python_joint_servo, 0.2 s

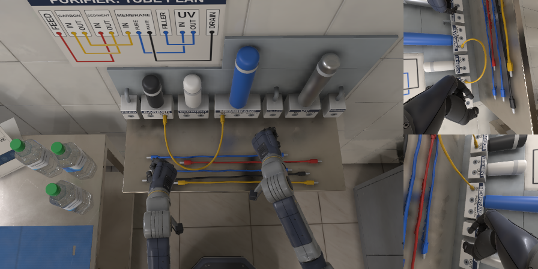R joints 2 23 -28 90 -18 -60 -27, 604 -118 126, 50 -53 -68, 74 67 2, 11, tips 15 29 124, 15 65 125, 6 43 74, -10 40 66, -21 39 60. L joints 25 0 -23 114 -2 -57 -58, 508 255 126, 47 57 -68, -77 64 0, 10, tips 15 -29 124, 15 -65 126, 7 -43 74, -10 -40 66, -21 -39 59. Torso joints 698. Base. Camera 253 106 1212, 32 0 -95, 0 -100 0
right.servo_j([0.033, 0.400, -0.480, 1.574, -0.307, -1.040, -0.480])
right.gripper.move(0.011)
right.move_thumb(0.015, 0.029, 0.124)
right.move_index(0.015, 0.065, 0.125)
right.move_middle(0.006, 0.043, 0.074)
right.move_ring(-0.010, 0.040, 0.066)
right.move_little(-0.021, 0.039, 0.060)
left.servo_j([0.428, 0.006, -0.394, 1.984, -0.043, -0.988, -1.019])
left.gripper.move(0.010)
left.move_thumb(0.015, -0.029, 0.124)
left.move_index(0.015, -0.065, 0.126)
left.move_middle(0.007, -0.043, 0.074)
left.move_ring(-0.010, -0.040, 0.066)
left.move_little(-0.021, -0.039, 0.059)
torso.move(0.698)
base.move(0.000, 0.000, 0.000)

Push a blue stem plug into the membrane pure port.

right.servo_j([-0.013, 0.382, -0.467, 1.571, -0.472, -1.115, -0.301])
right.move_thumb(0.016, 0.028, 0.124)
right.move_middle(0.006, 0.044, 0.074)
right.move_ring(-0.010, 0.040, 0.065)
left.servo_j([0.389, -0.091, -0.432, 2.032, -0.310, -0.974, -0.766])
left.move_middle(0.006, -0.043, 0.074)
left.move_ring(-0.010, -0.040, 0.065)
